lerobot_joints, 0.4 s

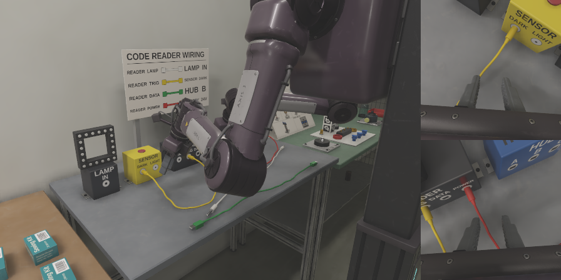R joints 17 16 -39 94 -21 -84 80, 518 -82 95, 39 -14 -91, -33 -94 0, 34. L joints -2 23 -19 108 -13 -83 66, 478 220 96, 36 19 -91, 48 -88 0, 34. Torso joints 863. Base. Camera -233 684 476, 70 -64 -32, -68 -74 0
{"right_j1.pos": 16.9, "right_j2.pos": 15.7, "right_j3.pos": -39.4, "right_j4.pos": 94.5, "right_j5.pos": -21.3, "right_j6.pos": -84.2, "right_j7.pos": 79.6, "right_grip.pos": 31, "left_j1.pos": -2.3, "left_j2.pos": 22.8, "left_j3.pos": -19.4, "left_j4.pos": 108.5, "left_j5.pos": -12.6, "left_j6.pos": -82.9, "left_j7.pos": 66.1, "left_grip.pos": 31, "t1.pos": 863.2, "forward.pos": 0.0, "left.pos": 0.0, "turn_left.pos": 0.0}

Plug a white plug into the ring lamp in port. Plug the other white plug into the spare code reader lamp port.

{"right_j1.pos": 7.3, "right_j2.pos": 21.2, "right_j3.pos": -28.2, "right_j4.pos": 102.9, "right_j5.pos": -18.8, "right_j6.pos": -86.8, "right_j7.pos": 80.1, "right_grip.pos": 31, "left_j1.pos": -1.3, "left_j2.pos": 29.8, "left_j3.pos": -32.4, "left_j4.pos": 114.1, "left_j5.pos": -0.7, "left_j6.pos": -93.0, "left_j7.pos": 84.3, "left_grip.pos": 31, "t1.pos": 863.2, "forward.pos": -0.1, "left.pos": -0.1, "turn_left.pos": 0.0}
